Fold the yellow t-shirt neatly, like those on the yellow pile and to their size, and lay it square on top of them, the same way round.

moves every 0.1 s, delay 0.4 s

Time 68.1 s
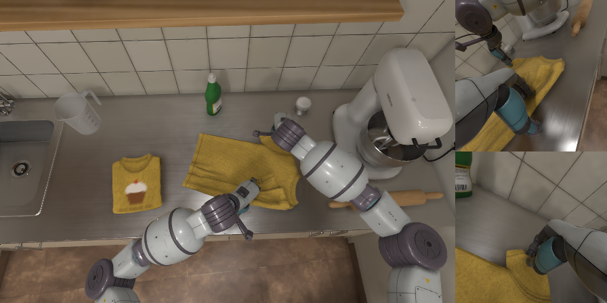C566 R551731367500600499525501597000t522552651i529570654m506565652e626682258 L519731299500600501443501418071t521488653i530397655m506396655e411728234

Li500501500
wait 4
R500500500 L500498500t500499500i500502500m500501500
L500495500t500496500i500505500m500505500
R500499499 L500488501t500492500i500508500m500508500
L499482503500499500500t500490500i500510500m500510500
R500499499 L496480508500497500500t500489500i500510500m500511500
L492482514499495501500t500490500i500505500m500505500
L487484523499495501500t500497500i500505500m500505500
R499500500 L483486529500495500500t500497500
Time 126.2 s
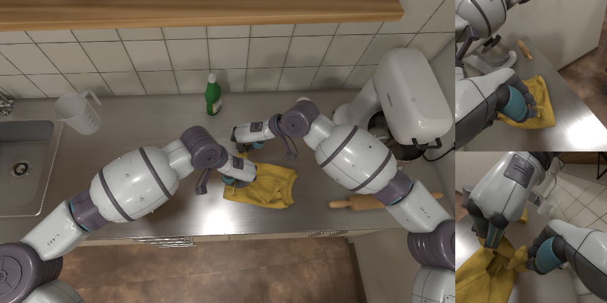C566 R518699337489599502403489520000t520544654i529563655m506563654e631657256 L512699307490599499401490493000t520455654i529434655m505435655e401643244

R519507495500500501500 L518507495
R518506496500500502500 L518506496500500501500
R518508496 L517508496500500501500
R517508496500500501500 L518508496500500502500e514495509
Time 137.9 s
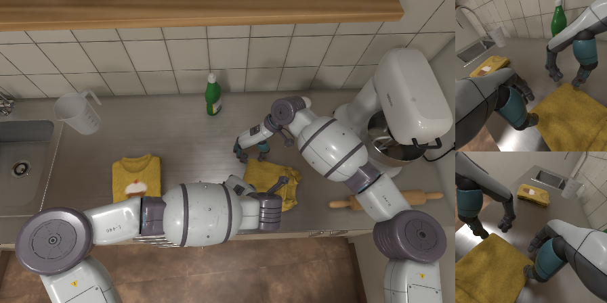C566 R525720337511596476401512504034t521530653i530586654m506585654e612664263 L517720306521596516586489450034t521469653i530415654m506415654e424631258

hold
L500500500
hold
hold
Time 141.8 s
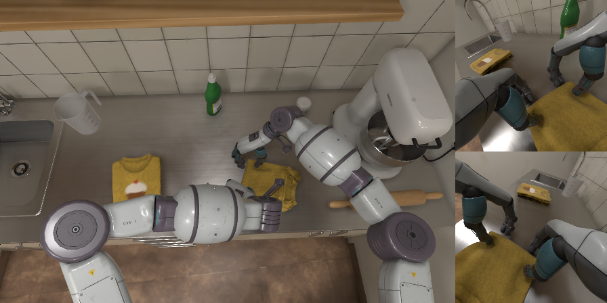C566 R523730336506596474400507505033t521531653i530586654m506584654e612671262 L516730307518596521589493456034t522469653i530415654m506415654e428637262

Rt500500501
hold
Rm500503501
hold
Rt500502500m500501501 Lt499497500m500500501
R500503500t500506500i500496501m500496501 Lt500494500i500503501m500504501
Ri500496500m500496500 Lm500505500
Rt500506500i500495500m500495500 Lt500493499i500504500m500505500
Rt500506500i500494500m500495500 Lt499494500i500506500m500505500
Rt500506499m500495500 Lt499494500i500506500m500505500
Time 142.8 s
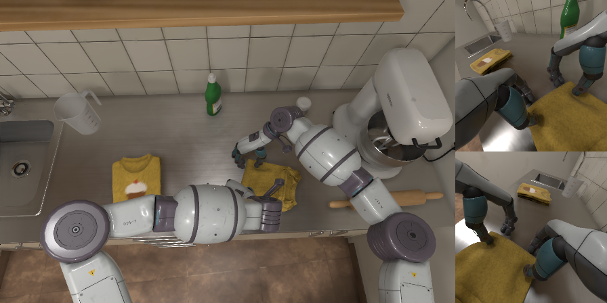C566 R523730336506596474400507505033t521532654i530586654m505585654e612671262 L516730307517596521589493456033t522468654i530415654m506415654e428637262

Rt500507499i500494500m500495500 Lt499495500i500506500m500505500
Rt499506499i500493499m500495500 Lt499493499i500507500m500505500
R500504501i500493499m500495500 Lt499497499i500506500m500505500
Rt499500500i500494500m500495500 Li500507499m500505500
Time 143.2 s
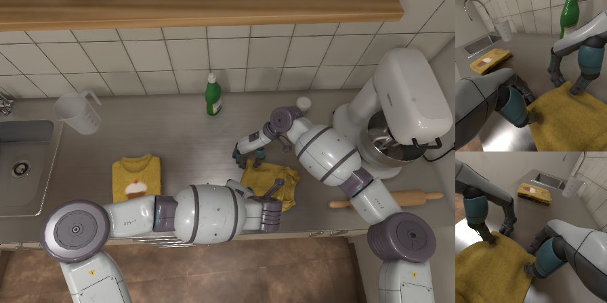C566 R523730336506596474400507505021t522538654i530579655m506578654e612671262 L516730307518596521589493456021t522463654i530421655m506422655e428637262

Ri500495500m500495500 Li500507499m500505500
Ri500495500m500495500 Li500507500m500506500
Ri500494500m500495500 L500504501i500506500m500506500
Ri500494500m500495500 Li500507499m500506499
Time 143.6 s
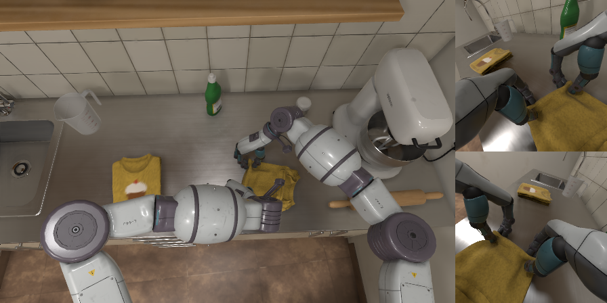C566 R523730336506596474400507505011t522540654i530572655m506573654e612671262 L516730307518596521589493456012t522460654i530428655m506428655e428637262

Ri500493499m500494500 Li500507498m500507499
Rm500494499 L500503500t500487497i499509497m500504498
R501503501t500509498i500494498m501498499 Lt501475492i499515494m501507496
Rt501522494i499487495m501495497 L501504501t503465487i498522490m501510494
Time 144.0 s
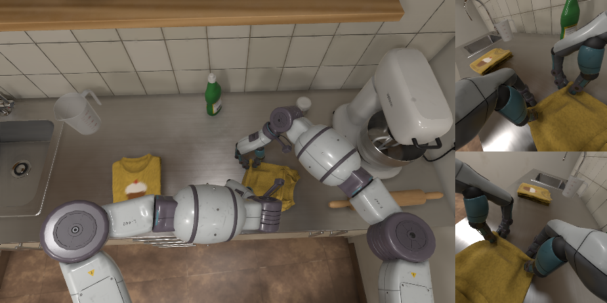C566 R523730336506596474400508505008t522539654i530567656m505567655e612671262 L516730308518596521590493456008t522461654i530433656m506433655e428637262

Rt502532489i498480491m501491495
Rt502534487i498478490m501489494
R500504500t502534487 Lt502467487
L500503501m501511494
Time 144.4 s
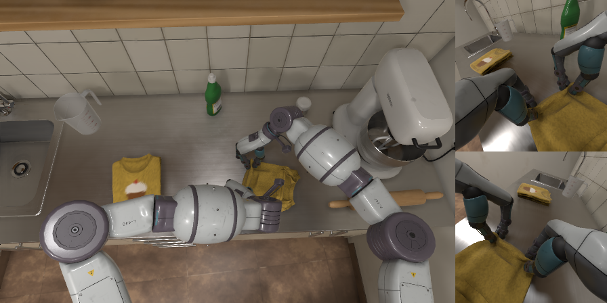C566 R523730336506596474400508505004t523539654i530563655m506564655e612671262 L516730307518596521589493456003t522459654i530437655m506436655e428637262

hold
Rm500488494
hold
Rt502534487
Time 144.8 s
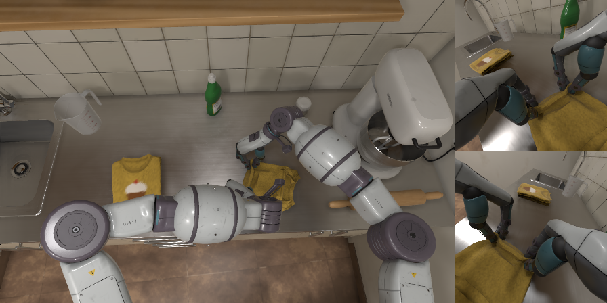C566 R523730336506596474400508505001t523541654i531562655m506564655e612671262 L516730307518596521589493456001t523458654i532437655m506436654e428637262

R500502501 L500502500
R500500502500501501500 L500499500500500501500
R500495502500501502500 L499495500500500502500
R500490502501500502500 L499490500
R500486502501500503500t502532488i498479491m502489495 L499486499501501502500t502469488i496520491m501510495
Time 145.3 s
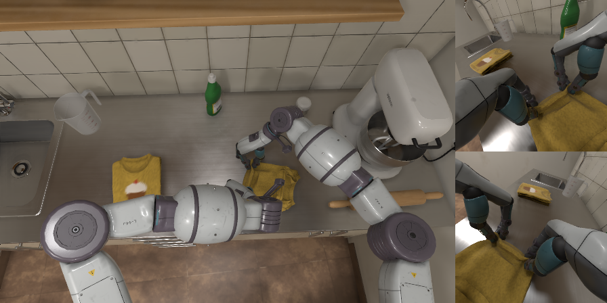C566 R523730336506596474400508505001t523542654i531563655m505564655e612671262 L516730307518596521589493456001t523458654i532437655m506436654e428637262

R499484502501500503500t501525491i498483493m502492496 L498484499501501503500t501476492i496515494m501508497
R500484502501500503500t500519494i499488495m501494497 L498484499501500503500t500483495i497511496m500505498
R500484502t501520494i500487495m501494497 L499484500500500503500m500505498e502487497
R500485502500501502500t501524492i499486494m501492496e503492499 L499485500500500503500t501481494i500513495m500506497e503487497
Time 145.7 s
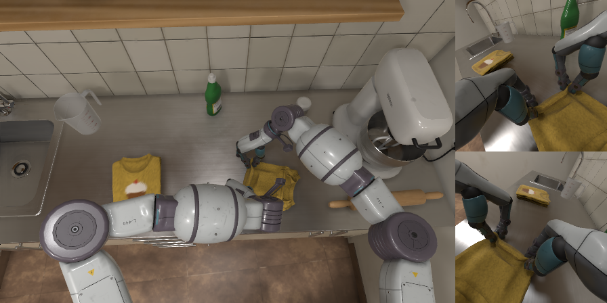C566 R523727337504597474400505506001t523542654i531563655m505564655e614670262 L515727307516596521590495456001t523458654i532437655m506436654e428635261

R500484502501501503500t501527491i499484494e504492499 L498484500501500503500e502489497
R500483502501500503500t502530489i498483492m501490495e504494499 L498485499501501503500t501477493i499514494m500507497e501491498
R499484501501500503500t502533488i496482492e502495499 L499485499t501474491i499517493m501508496e502491496
R499486501t502535486i496478490m501488494 L499485499500500502500t502471490i499519492m501509495
